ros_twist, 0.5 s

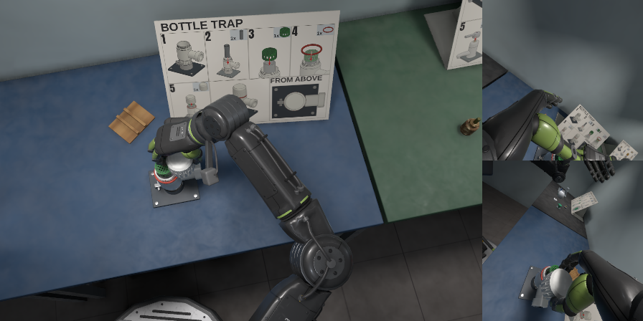R 512 -108 208, 0 1 -100, 0 100 1, 53, tips 15 13 124, 24 80 125, 6 80 125, -10 42 56, -22 42 51. L 416 173 423, 53 -83 -18, -79 -56 24, 96, tips 15 12 123, 21 -106 124, 4 -106 125, -13 -107 122, -28 -104 102. Base. Camera 206 -273 1096, 33 4 -94, 8 -100 -1

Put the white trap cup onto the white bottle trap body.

right_twist: {linear: {x: -0.005, y: 0.080, z: -0.001}, angular: {x: 0.00, y: -0.01, z: 0.23}}
right_gripper: {position: 0.038}
right_thumb: {thumb_x: 0.000, thumb_y: 0.000, thumb_z: 0.000}
right_index: {index_x: 0.000, index_y: 0.000, index_z: 0.000}
right_middle: {middle_x: 0.000, middle_y: 0.000, middle_z: 0.000}
right_ring: {ring_x: 0.000, ring_y: 0.000, ring_z: 0.000}
right_little: {little_x: 0.000, little_y: 0.000, little_z: 0.000}
left_twist: {linear: {x: 0.000, y: 0.001, z: 0.000}, angular: {x: 0.00, y: 0.00, z: 0.00}}
left_gripper: {position: 0.096}
left_thumb: {thumb_x: 0.000, thumb_y: 0.000, thumb_z: 0.000}
left_index: {index_x: 0.000, index_y: 0.000, index_z: 0.000}
left_middle: {middle_x: 0.000, middle_y: 0.000, middle_z: 0.000}
left_ring: {ring_x: 0.000, ring_y: 0.000, ring_z: 0.000}
left_little: {little_x: 0.000, little_y: 0.000, little_z: 0.000}
cmd_vel: {linear: {x: 0.000, y: 0.000}, angular: {z: 0.000}}
